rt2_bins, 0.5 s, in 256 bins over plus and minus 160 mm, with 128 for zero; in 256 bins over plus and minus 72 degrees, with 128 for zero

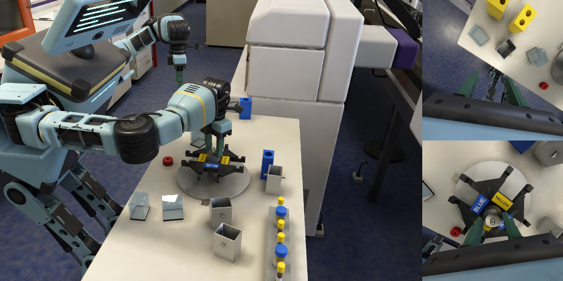R 536 -28 113, 0 -1 -100, 77 -64 0, 43. L 330 321 194, 0 0 -100, 36 -93 0, 59. Base. Camera 695 -970 727, -15 84 -52, 98 18 1

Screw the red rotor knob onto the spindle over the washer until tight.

0 110 133 162 128 128 137 155 128 128 128 128 128 128 118 128 128 128
